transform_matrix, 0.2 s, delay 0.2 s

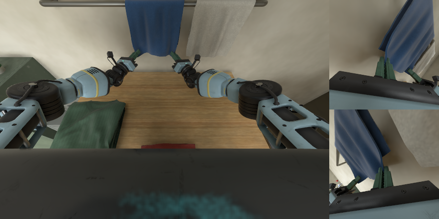R 776 -49 988, 81 53 23, 58 -74 -34, 3. L 777 157 999, 82 -53 21, -57 -76 30, 3. Base. Head 0 57. Camera 156 0 1353, 54 0 -84, 0 -100 0
right matrix: 0.012 0.583 0.813 0.776 -0.412 -0.737 0.535 -0.049 0.911 -0.341 0.232 0.988; gripper: 0.003
left matrix: -0.001 -0.572 0.821 0.777 0.363 -0.765 -0.532 0.157 0.932 0.297 0.208 0.999; gripper: 0.003
base: 0.000 0.000 0.000
head: 0.001 1.001

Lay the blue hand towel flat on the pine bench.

right matrix: 0.011 0.581 0.814 0.752 -0.412 -0.739 0.534 -0.050 0.911 -0.341 0.231 0.992; gripper: 0.000
left matrix: -0.001 -0.570 0.822 0.754 0.385 -0.759 -0.526 0.158 0.923 0.316 0.220 1.001; gripper: 0.000
